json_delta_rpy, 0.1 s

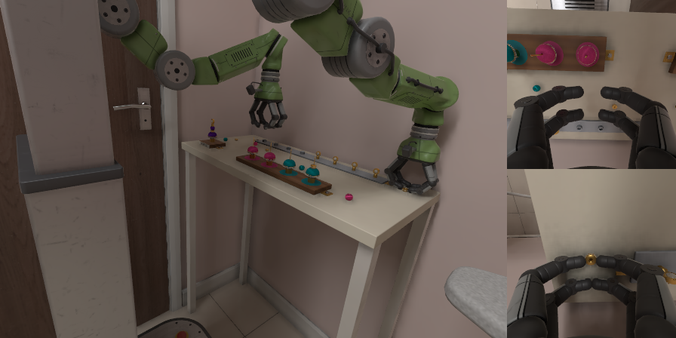R 612 -308 -3, 0 0 -100, 1 100 0, 12, tips 19 -14 130, 18 14 130, -18 7 130, -18 -7 130. L 446 101 105, 0 0 -100, 1 100 0, 21, tips 18 19 130, 18 -18 130, -18 -18 130, -18 18 130. Base. Camera -159 -523 257, 63 70 -32, 76 -65 7

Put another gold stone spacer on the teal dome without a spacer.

{"right": {"grip": 0.08}}
